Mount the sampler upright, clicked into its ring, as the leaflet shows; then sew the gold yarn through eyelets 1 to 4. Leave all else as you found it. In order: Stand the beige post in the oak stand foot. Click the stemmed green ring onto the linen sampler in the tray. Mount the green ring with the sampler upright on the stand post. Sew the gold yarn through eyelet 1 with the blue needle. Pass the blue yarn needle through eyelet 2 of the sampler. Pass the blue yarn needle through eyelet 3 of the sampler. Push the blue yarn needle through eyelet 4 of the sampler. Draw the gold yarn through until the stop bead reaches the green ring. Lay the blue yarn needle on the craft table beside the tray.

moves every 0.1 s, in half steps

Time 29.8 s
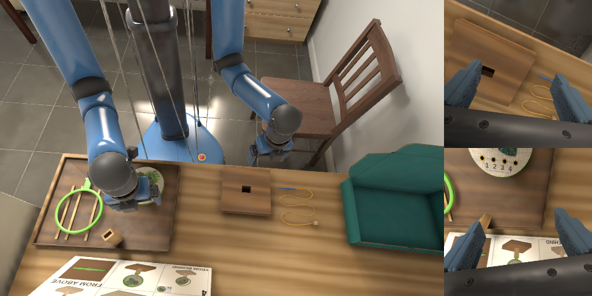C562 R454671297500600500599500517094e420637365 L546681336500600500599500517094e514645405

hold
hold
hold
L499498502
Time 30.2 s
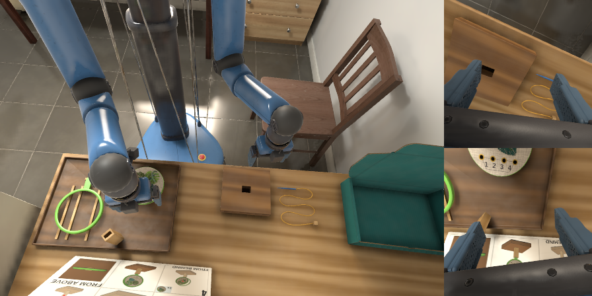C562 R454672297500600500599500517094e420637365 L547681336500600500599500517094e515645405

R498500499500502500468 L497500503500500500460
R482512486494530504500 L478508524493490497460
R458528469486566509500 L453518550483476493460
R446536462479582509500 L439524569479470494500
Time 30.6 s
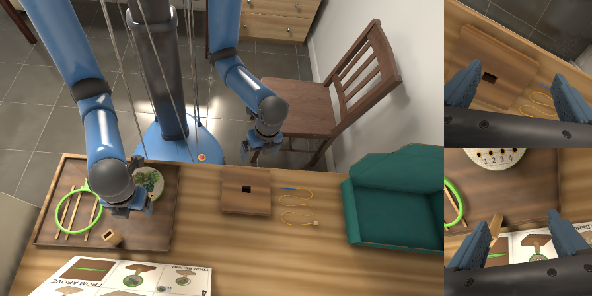C562 R448676292495600494599505484070e419638365 L540684343504600492596499529092e510646416

R444534461476584508500 L437522574477470493500
R442534461476584508500 L438522572479470492460
R445534459474582507500 L440524567479472492460
R464524471481556505500 L462516543486482497460
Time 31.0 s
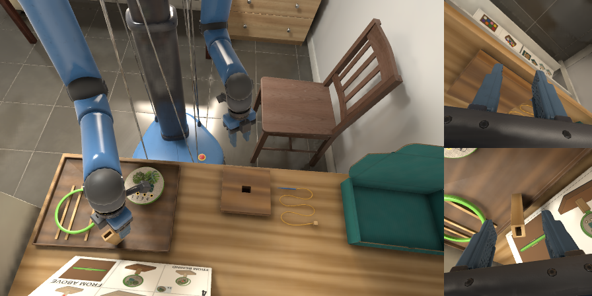C562 R436683283482597483571501430062e416638366 L526689358513597479587499548034e502642446

L487506516494492500460
hold
R500500500500500500500
R500500500
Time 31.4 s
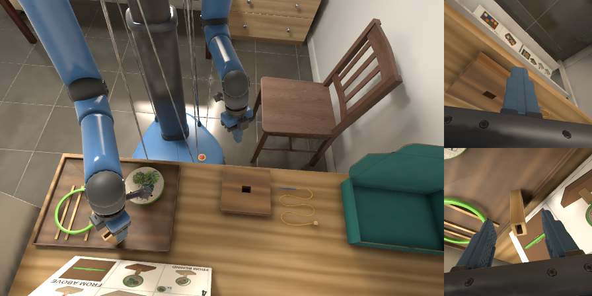C562 R436684283481597483568500427062e416638366 L526689358513596477586500550000e502640450

R500500500500500500486
R488512493500498500500
R474528484500496500500
R475540482500496500500
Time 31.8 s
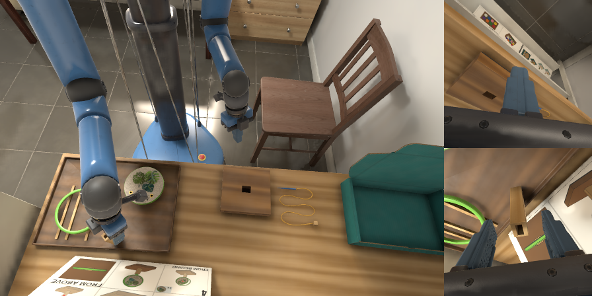C562 R432688280481597482569500428055e415638365 L526689359513596477586500550000e502640450

R481544484
R487544489
R490544492
R493528495
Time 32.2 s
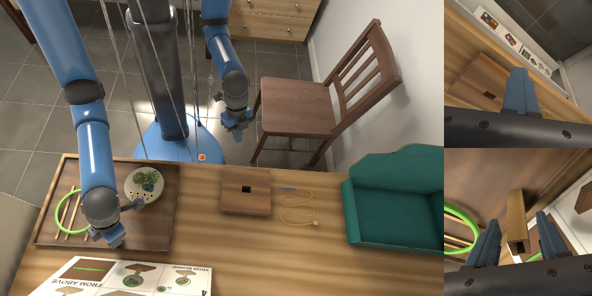C562 R429698278481597482569500428048e415638364 L526689359513596477586500550000e502640450

hold
R500500500
R502500501500500500460
R502500501500500500460
R500500500500500500460
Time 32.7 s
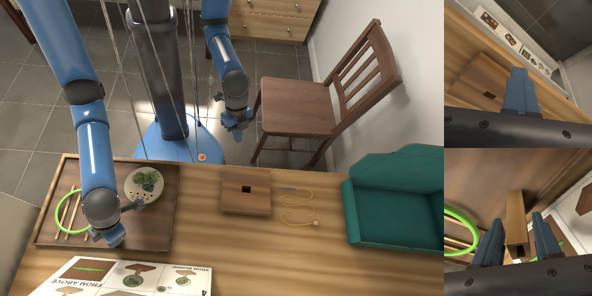C562 R429699278481597482569500428038e415638364 L526689359513596477586500550000e502640450

R500500500500500500462
hold
hold
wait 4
R504464501500496500500
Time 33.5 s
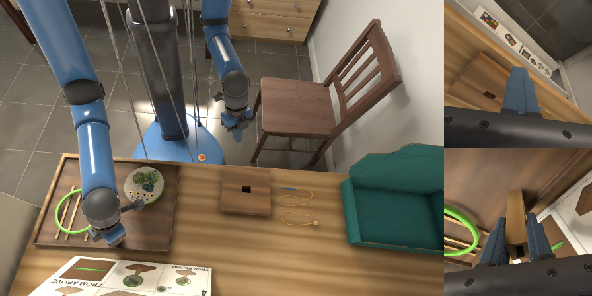C562 R429698278481597482570500428025e415638364 L526689359513596477586500550000e502640450

R513432505500488500500
R542442514503468499500
R572468526507446498500
R592484534509428499500
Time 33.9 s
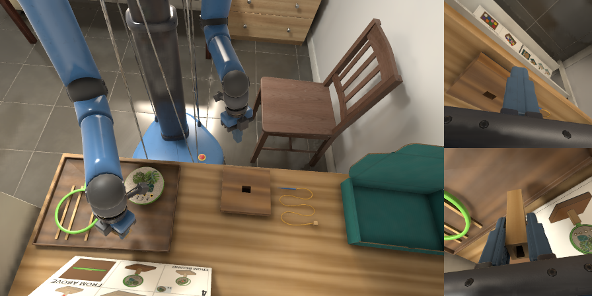C562 R441687282488597480588501453025e416638366 L526689359513596477586500550000e502640450

R603492538509418499500
R607496539508416497500
R607496539508416497500
R610494538505414498500
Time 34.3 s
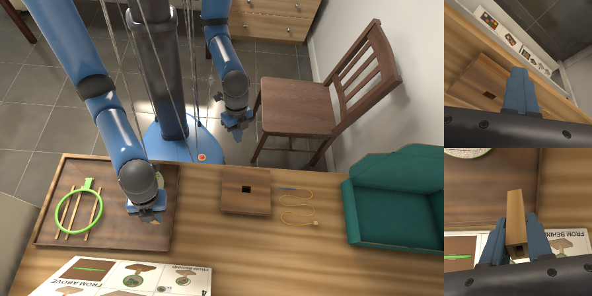C562 R465686291502598482599501517025e421638368 L526689359513596477586500550000e502640450

R609494540501416496500
R607496539500416496500
R607494539500416496500
R606494541498416495500
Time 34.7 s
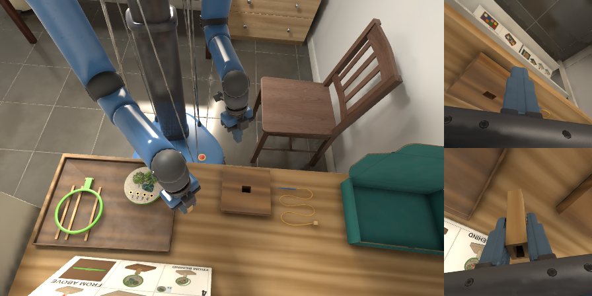C562 R486685299513598487574499567025e428636368 L526689359513596477586500550000e502640450

R607494539497418492500
R604494540497420492500
R603492540495426492500
R604494540496446494500
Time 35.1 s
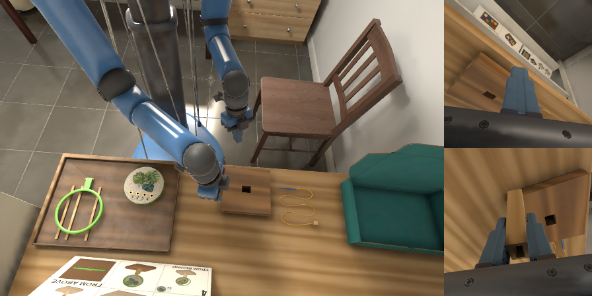C562 R512684309525597496517500599025e437632366 L526689359513596477586500550000e502640450

R599494538497466497500
R562494524499484497500
R519498507
hold
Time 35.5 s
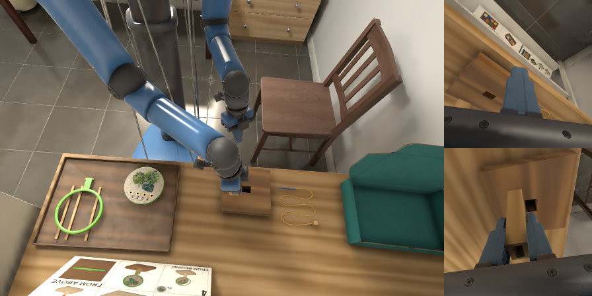C562 R523683314526597498506500600025e446627365 L526689359513596477586500550000e502640450

hold
R498498499
hold
hold
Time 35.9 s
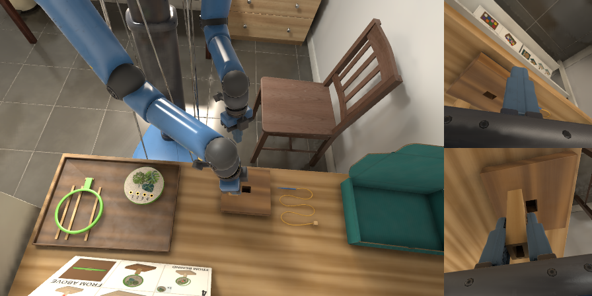C562 R523683313526596498506500600025e445627365 L526689359513596477586500550000e502640450

hold
R500498500
hold
hold
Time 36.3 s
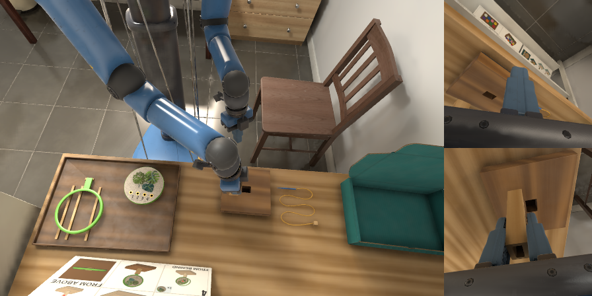C562 R523683313526596498506500600025e445627365 L526689359513596477586500550000e502640450

hold
R519508507
R537516516
R542518518499502502500
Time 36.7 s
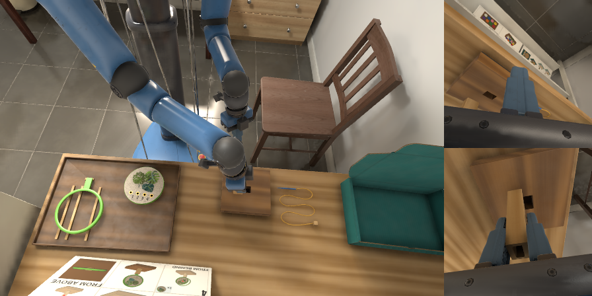C562 R528686316526597498507500600025e448625365 L526689359513596477586500550000e502640450

R540516518
R535518516
R527520513
R514522508
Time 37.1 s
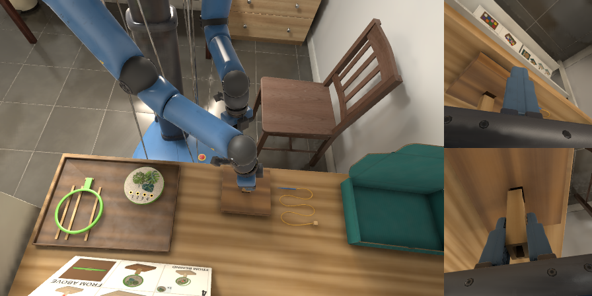C562 R535690319525597498507500600025e454620364 L526689359513596477586500550000e502640450

R504526501
R500534500
R498538499
R500524500
